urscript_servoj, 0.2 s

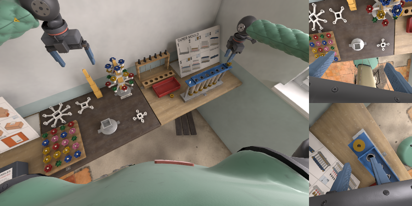R joints 64 66 -74 89 79 -81 116, 780 -574 253, 0 0 -100, -100 7 0, 43. L joints 74 60 -67 130 -90 102 -112, 587 250 470, 0 0 -100, 0 -100 0, 110. Torso joints 948. Base. Camera 131 -11 841, 52 -6 -85, -12 -99 0
servoj([1.1124, 1.1572, -1.2893, 1.5575, 1.3843, -1.4200, 2.0264]) # right
rq_move(155) # right
servoj([1.2980, 1.0484, -1.1771, 2.2714, -1.5793, 1.7724, -1.9463]) # left
rq_move(0) # left
set_torso([0.948])
set_base([0.000, 0.000, 0.0000])

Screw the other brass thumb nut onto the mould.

servoj([1.1319, 1.1055, -1.3191, 1.5924, 1.3695, -1.4239, 1.8333]) # right
servoj([1.2982, 1.0473, -1.1773, 2.2699, -1.5793, 1.7727, -1.9465]) # left
set_base([0.000, 0.000, -0.0005])
